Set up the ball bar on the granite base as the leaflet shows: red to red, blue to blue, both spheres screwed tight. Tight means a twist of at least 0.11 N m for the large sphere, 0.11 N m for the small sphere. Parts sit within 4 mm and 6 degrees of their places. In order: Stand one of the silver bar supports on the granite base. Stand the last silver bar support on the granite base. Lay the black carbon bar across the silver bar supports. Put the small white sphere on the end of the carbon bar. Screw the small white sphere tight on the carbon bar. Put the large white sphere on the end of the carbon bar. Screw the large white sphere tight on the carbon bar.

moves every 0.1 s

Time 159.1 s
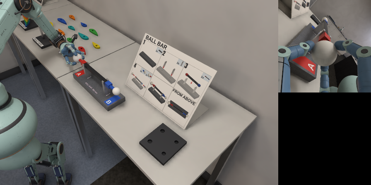C544 R417678501564500424427469439044t500469646i526515646m474515646e359603508

R500500500536501458500
R500500500536500458500
R500500500535500459500
R500500500535501459500
R500500500536501458500
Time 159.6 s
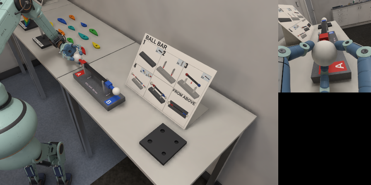C544 R417678501564500423449574457044t500469646i526515646m474515646e359603509

R500500500535501459500
R500500500536500459500
R500500500536500459500
R499499500536501459500
R499500500536501458500
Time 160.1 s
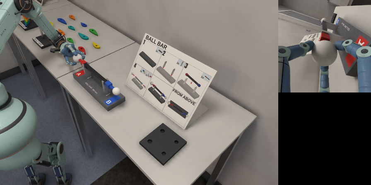C544 R417678501564500424522596519044t500469646i526515646m474515646e359603508

R500500500536501458500
R500500500536501459500
R500500500536501459500
R500500500536500459500
R500500500536500458500
